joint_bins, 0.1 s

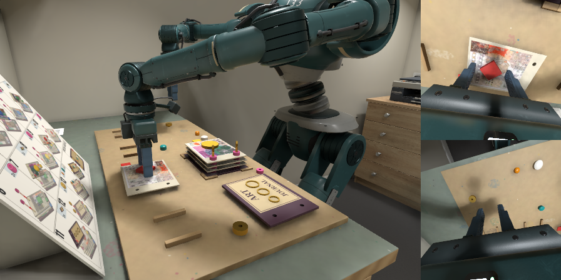R joints 96 65 -100 125 -91 85 -121, 367 -257 943, 1 0 -100, 0 100 0, 30. L joints 81 14 -99 64 -94 76 -132, 552 70 836, 1 0 -100, 5 100 0, 64. Torso joints 395. Base. Camera 664 649 1097, -42 -85 -32, -90 45 -1

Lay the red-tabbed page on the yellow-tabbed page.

128 128 128 128 128 128 128 70 128 127 128 126 129 129 127 55 128 128 128 128
